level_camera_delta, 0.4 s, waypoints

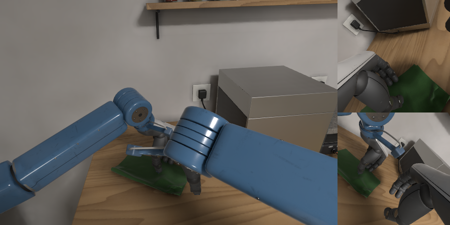R 66 405 415, 7 99 14, 25 -15 96, 41, tips 21 35 177, 30 97 178, 5 97 178, -18 98 173, -39 101 155. L -29 497 583, -5 100 -7, -55 -9 -83, 40, tips 21 -35 176, 30 -96 178, 6 -97 178, -18 -98 172, -40 -101 155. Camera 521, -1 46 89, 100 3 0

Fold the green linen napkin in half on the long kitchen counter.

R500500500500500500499t500500500i500499500r500500500l500500500 L493461501502500499502t500500500i500498500m500500500l500500500
